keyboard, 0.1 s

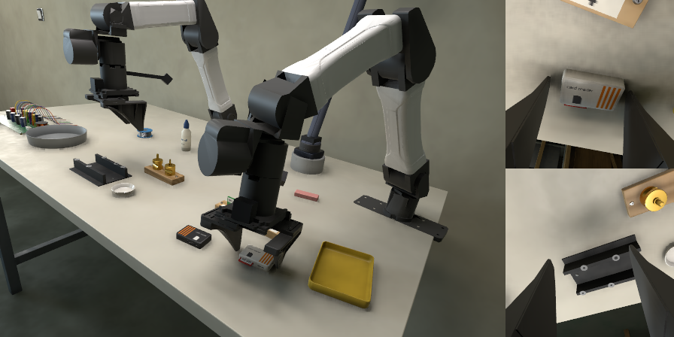R -290 217 787, 0 100 -1, 69 0 -72, 75. L 40 320 425, -8 98 -15, 88 -1 -47, 75. Camera 335, 4 37 93, 100 -10 0

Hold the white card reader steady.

-
